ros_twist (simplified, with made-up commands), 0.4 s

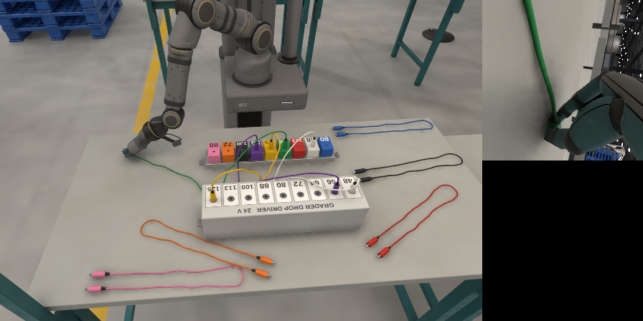R 307 -434 10, -44 -56 -70, 76 -64 4, 1, tips 12 29 104, 13 50 105, 6 37 57. Base. Camera 1087 -102 748, -69 4 -72, 7 100 -1

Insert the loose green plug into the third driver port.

twist: {linear: {x: 0.001, y: -0.001, z: 0.050}, angular: {x: 0.00, y: 0.00, z: 0.00}}
gripper: {position: 0.000}
thumb: {thumb_x: 0.000, thumb_y: 0.000, thumb_z: 0.000}
index: {index_x: 0.000, index_y: 0.000, index_z: 0.000}
middle: {middle_x: 0.000, middle_y: 0.000, middle_z: -0.006}
cmd_vel: {linear: {x: 0.000, y: 0.000}, angular: {z: 0.000}}
